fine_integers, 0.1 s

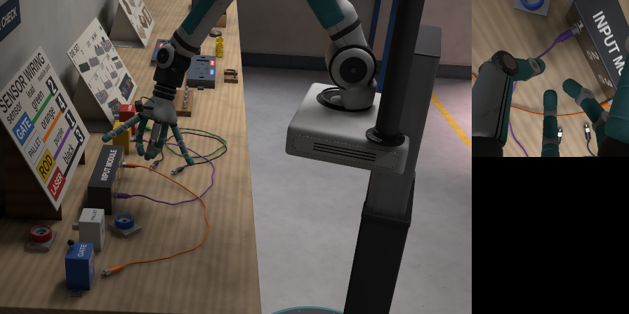R 521 209 148, 11 39 -92, 42 -85 -31, 31, tips 0 -23 147, 113 -37 129, 14 19 147, -14 19 146, -109 -35 133. Base. Camera -67 1551 902, 23 -86 -46, -96 -29 7
52138,20941,14771,-27017,-5691,-2674,3073,0,-2330,14676,11303,-3688,12892,1399,1903,14663,-1369,1869,14645,-10856,-3540,13305,0,0,0

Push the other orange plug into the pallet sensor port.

49232,25959,14826,-27662,-6421,-1875,3094,0,-2360,14679,11311,-3695,12920,1365,1875,14669,-1374,1881,14642,-11236,-3653,12922,-5,-3,3
